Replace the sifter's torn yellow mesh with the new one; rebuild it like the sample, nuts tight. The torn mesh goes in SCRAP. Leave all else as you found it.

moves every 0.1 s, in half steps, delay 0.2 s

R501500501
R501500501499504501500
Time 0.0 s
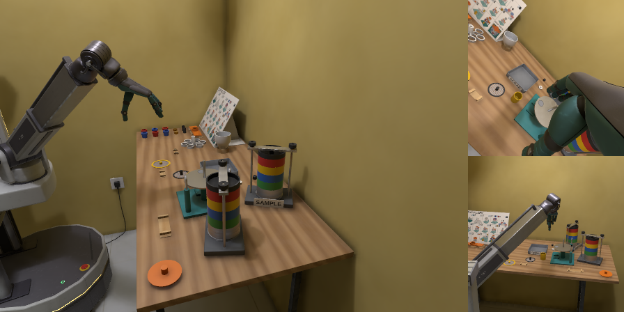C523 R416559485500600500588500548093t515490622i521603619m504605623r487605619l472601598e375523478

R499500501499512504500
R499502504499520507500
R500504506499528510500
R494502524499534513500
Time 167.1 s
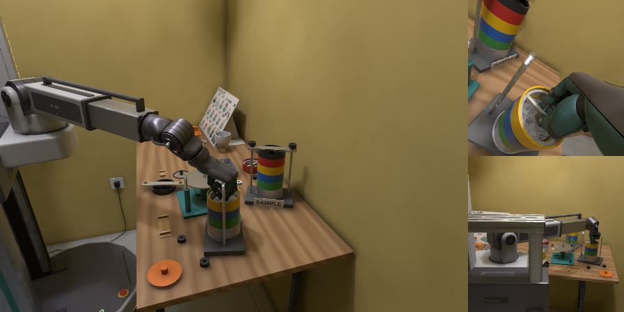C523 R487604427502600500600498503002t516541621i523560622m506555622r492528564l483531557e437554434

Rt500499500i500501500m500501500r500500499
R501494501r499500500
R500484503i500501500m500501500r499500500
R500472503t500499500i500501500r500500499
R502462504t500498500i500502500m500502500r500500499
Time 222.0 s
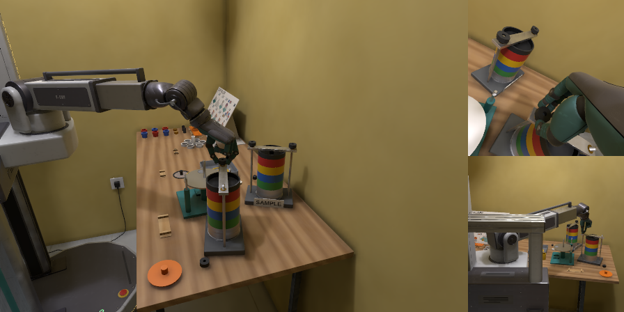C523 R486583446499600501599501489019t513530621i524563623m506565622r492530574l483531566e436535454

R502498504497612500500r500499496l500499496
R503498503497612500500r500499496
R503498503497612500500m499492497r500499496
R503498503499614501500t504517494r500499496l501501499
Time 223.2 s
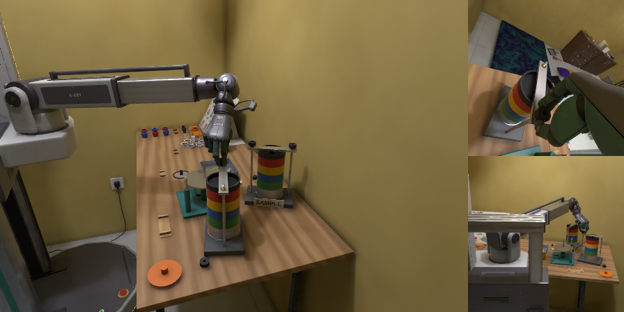C523 R486583446500600500483500401023t514528621i525566623m507568623r492529569l483530559e463535478

R500500500500386500500t500498500
R500500500501388499500t501499500i499503499m500501500r500501503l500500502
R500498500501390499500i499502500
R501498499501390499500r499500503l499501507
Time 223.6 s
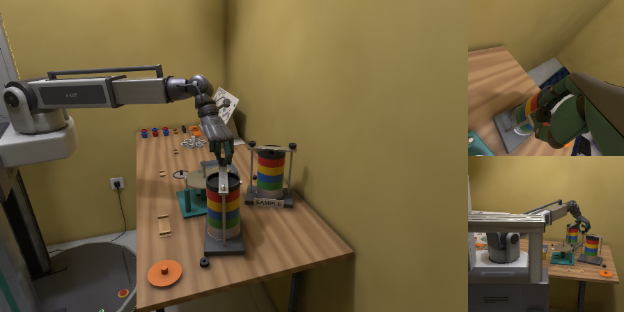C523 R486583446498600500562501422030t513525621i525569623m507571622r492529569l483530559e443535471

R501498499501388499500t501503500i499498500m499498500r499502507l499503510
R501500499503388500500t501504500i500496500m499496500
R504500498503388500500i500495500
R504498498503386500500t500503500m500496500
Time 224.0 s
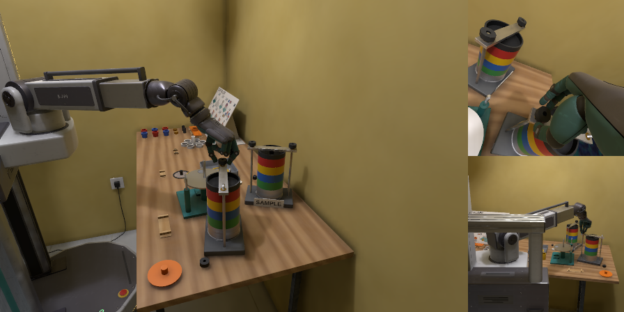C523 R486583446499600499600501492030t514525621i524571623m507571622r492529573l482530565e436535454

R503498500503436500500t500499500i500496500m500496500
R503500500503524500500m500496500
R500500503501588501500t500503499i500499500m501500500
R500500503500608500500t501510498i499496499m500498499r500499496l501499498
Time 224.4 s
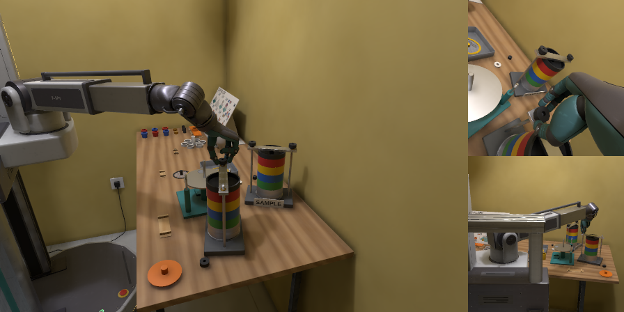C523 R486583445500600499582501557023t515528622i524566623m506566622r491531578l482532570e444535438

R500498503499612499500t502516495i498492498m500494497l501499496
R502498504497612497500t502517495i498491498m499491496r500499496l502499496
R503498503497610497500i498490498m499489496r500499496l502500496
R503498503497612500500i499490498r500499496l502500496
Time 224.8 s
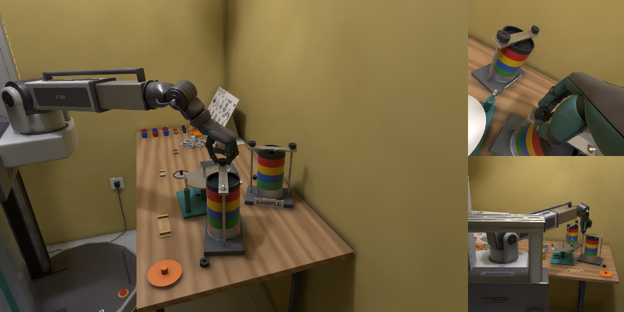C523 R486583445499600501599502489021t515530621i524565623m506567623r492531576l482532568e436535454

R503498503497612500500r500499496l501499496
R503498503497612500500r500499496l501499496
R503498503497612500500r500499496l500499496
R503498503499614501500
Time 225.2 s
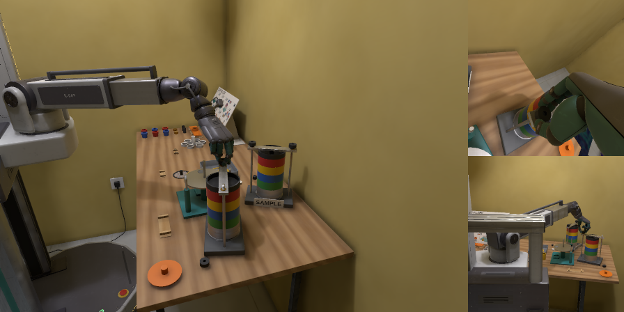C523 R486583446500600501559501420020t515530621i524564623m506566622r492530572l484531563e443535471

R503498503499612501500t501508498i499496499m500495499r500500499l500500499
R503498503499612501500t501500500i499500500m500501500r500501502l500500502
R503498503499588504500t500499500i500501500
R503498503499544504500
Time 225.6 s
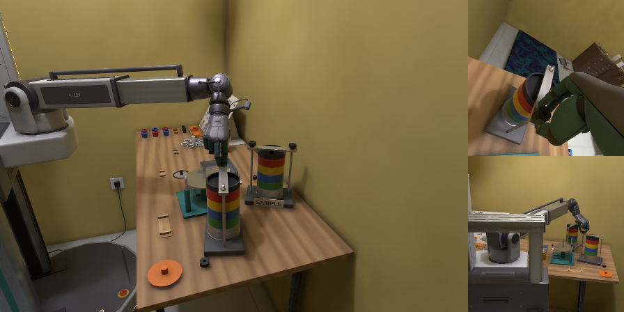C523 R486583446501600500480501402020t514530621i524564623m506566623r492529569l483530559e463535477

Rt500499500i500501500m500500499
Rt500499500m500501500
Rt500496500i500504500m500504500
hold
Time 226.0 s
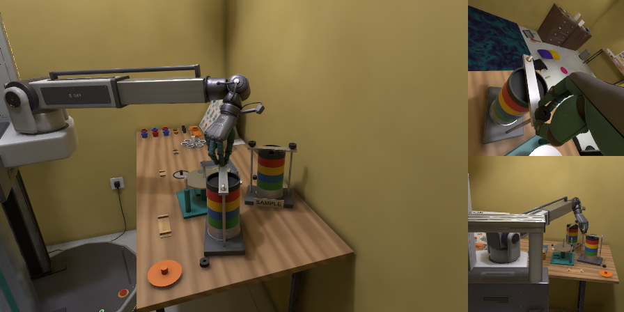C523 R487583446500600499444499417023t514529621i525567623m506568623r492530571l483530561e475535475

R501500501500490500500m500502500
R500500500501450501500t501499500i500502500r500500502l500500503
R499498501503410500500t501499500i499501500r500501503l499501505
R497498503501392499500m501500500
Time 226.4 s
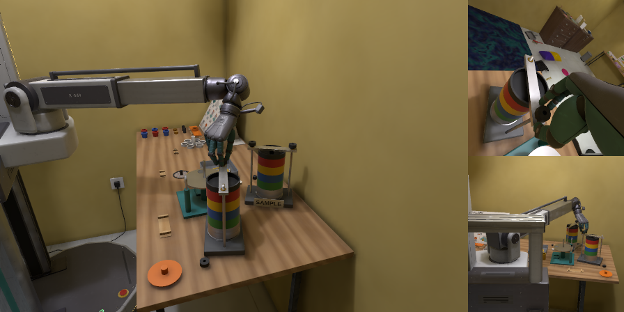C523 R487583446500600500450500413030t514525621i525570623m506571623r492530571l483530561e474535476

R499498501500388500500r499501503l500500504
R500498500499388499500r499501503l500501502
R500498500500388497500l500501502
R499500501501388499500r500500502l500501503
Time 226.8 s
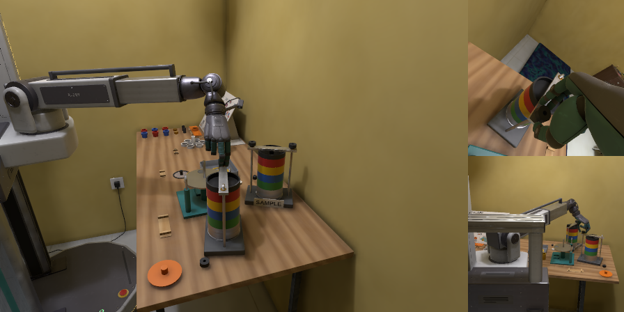C523 R486583446498600501527501404031t515525621i524571623m506571623r491531575l483531566e455535477

R500500500501388499500r500500501
R500498497501388499500l500501502
R500498497503388497500t500501501i500496500m500498500l500501502
R501498499503388497500t500504501i500493500m500495500
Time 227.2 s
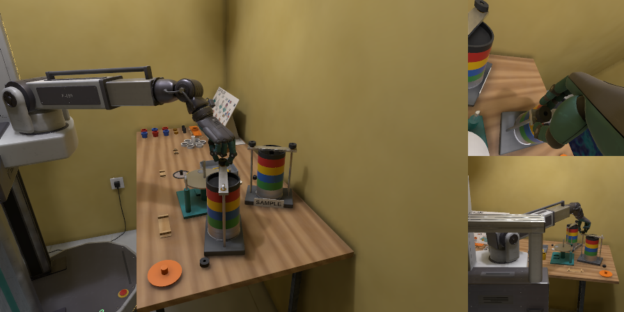C523 R486583446498600500589502455031t515525621i524571623m507571623r491531578l482531569e438535465

R504498498503388497500t500504500i500493500
R504498498501388499500t500505500i500495500m500495500
R503498500503410500500t500502500m499500500
R501498501503490500500t501508498i499494499m500497499r500499498l500500499
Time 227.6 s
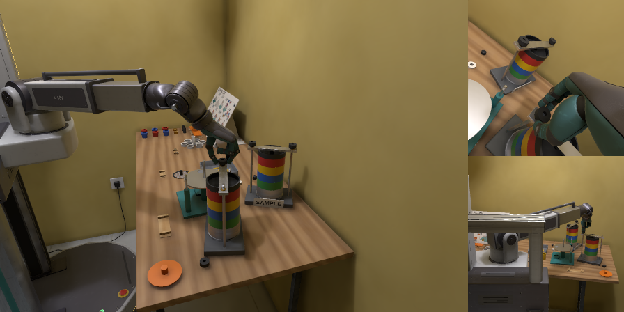C523 R486583445499600499594501535024t515527622i524565623m507567623r491531578l482532570e438535446

R500500500501568501500t501515494i499492498m500494497r500499496l501499497
R499500501500604500500t501517494i499492498l502499496
R500500503499610499500t502516494i498490497m500493497r500499496l502499496
R502498504499610499500t503516495r500499496l502500496
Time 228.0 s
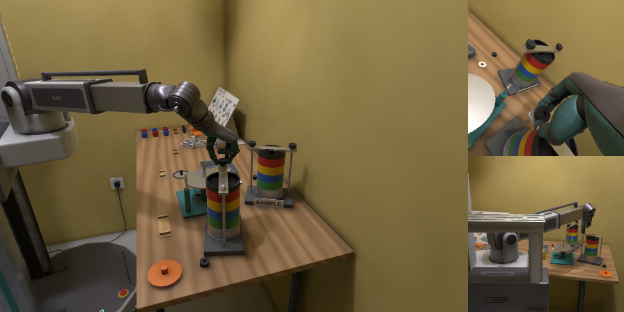C523 R486583445498600500596501528020t515530622i524564623m506566622r491531576l482532568e440535442

R502498504497612500500i498489498r500499496l501499496
R503498503497612500500r500499496l501499496
R503498503497612500500r500499496l500499496
R503498503497612500500m499492497r500499496
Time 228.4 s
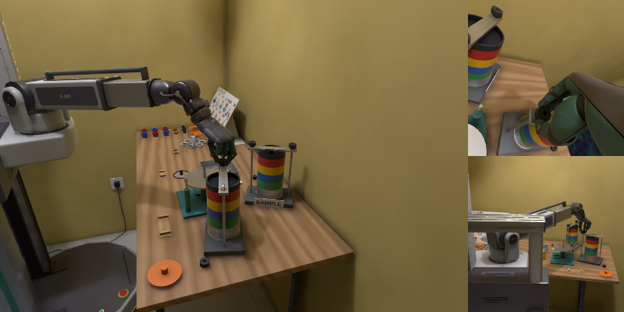C523 R486583446499600501586502448019t514531621i524564623m507566622r491530572l484531562e436535461

R503498503497612500500t505516494r500499496
R503498503496612502500r500499496l500501498
R503498503497612503500t504511496i498493498m500495498l500501499
R503498503499612501500t501503499i500498500m500499500r500500501l500500501
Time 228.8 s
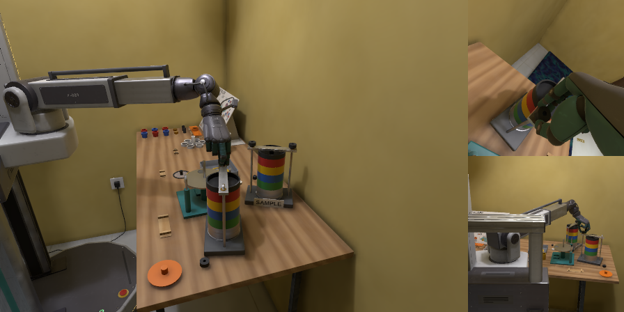C523 R486583446501600501520501402019t514530622i524563623m506565622r492528569l483530559e450535475

R503498503500592503500t499500500i500501500m500501500l500500501
R502498504500512503500t500499500r500501502
R500498503500432503500t500499500i500501500m500501500l500500501
R499498504500396503500t500499500i500501500
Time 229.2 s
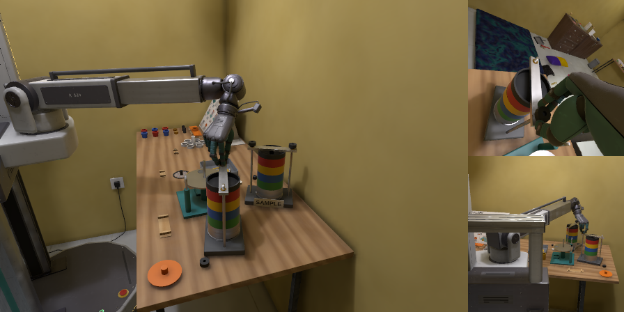C523 R487583445501600500454500411022t513529622i525565623m506567623r492528569l483530559e471535476

R500498503500388500500t500497500i500503500m501503500
R501500501500388500500t500495500i499506499m501506500r500501503l500500504
R500500500500388500500t501496500i499506499m501507500r500502504l500499505
R500500500501388499500i499503499m500503500r500502506l499501508
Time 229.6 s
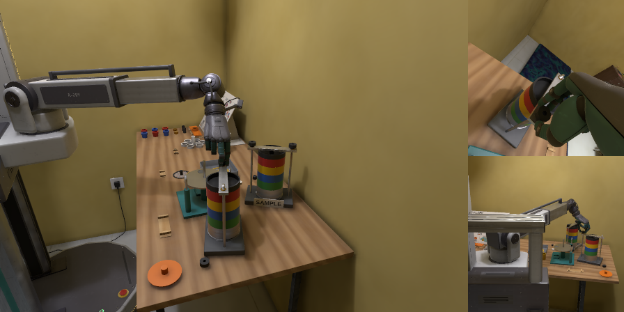C523 R486583446499600501527501404026t513527622i525568624m506569623r492529569l483530559e454535477

R500498500501388499500m499500500r500501504
R501498499501388499500m500497500r500501503
R501498499501390499500t501502500i500501500m500499500r500500503l500502504
R503500497503390497500t501504500i500497500m500496500
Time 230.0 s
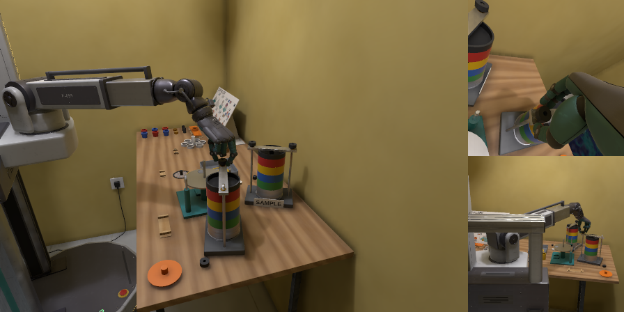C523 R486583446498600500589502455033t514524622i524572623m506573623r492531576l482531567e438535465

R503500497504388498500i500493500m500496500r500500501l500501503
R504498498503388500500t500504500i500491500m500496500
R503498500503408500500t500503500i500497500m500496500
R501500501503488500500t500500501i500502500m500496500
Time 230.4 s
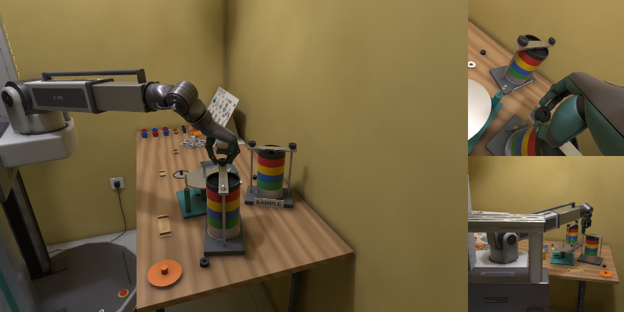C523 R486583445499600499594501535026t515527622i524568623m506569623r492531578l482532570e438535446

R501500501501568501500t500498500m500496500
R500500503500604500500t500503499i500498500m500499500
R502498504499610499500t501511496i499493499m500497498r500499497l501500498
R500498503499612499500t502517494i499490498m499493497r500499496l502499496
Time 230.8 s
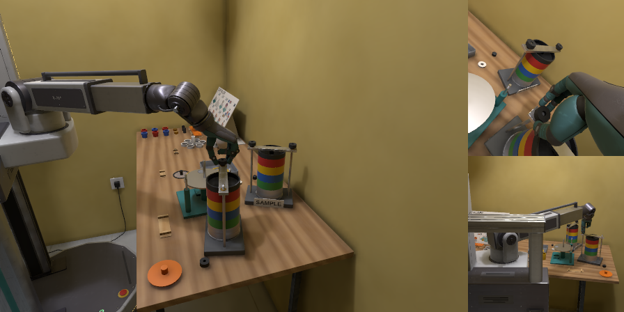C523 R486583445499600500596501528025t515527622i524568623m506566623r492531578l482532570e440535442

R503498503499612499500t502517495i499491498m499491497r500499496
R503498503497612500500r500499496l502499496
R503498503497612500500i498491498r500499496l501499496
R503498503497612500500r500499496l501499496
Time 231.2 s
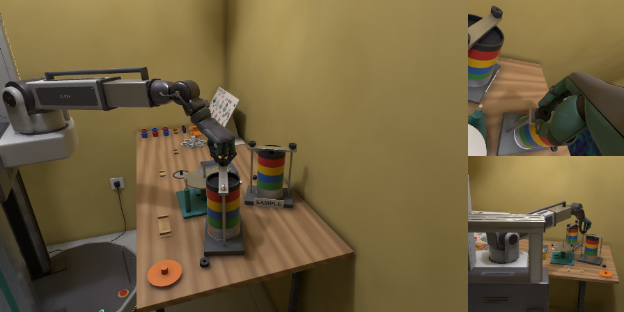C523 R486583446499600501586501448020t515531621i524565623m506566622r492530575l483531566e436535462

R504498501497612500500r500499496l501499496
R504498501499612501500r500499496l501500497
R504498501499612501500t502510497i499493499m500494498
R504498501497614503500t501503499i500498499m500498499r500500501l500500501
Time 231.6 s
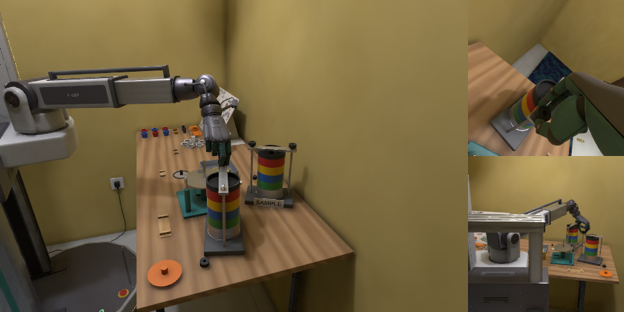C523 R486583446501600501520501402019t515531621i524565623m506566623r492529571l484530561e450535476

R501498501499602504500t500500499i500501500m500501500r500501502l500500502
R501498501500562503500t500499500i500501500
Ri500501500m500501500
R501498501500504503500t500499500i500501500m500501500l500500501
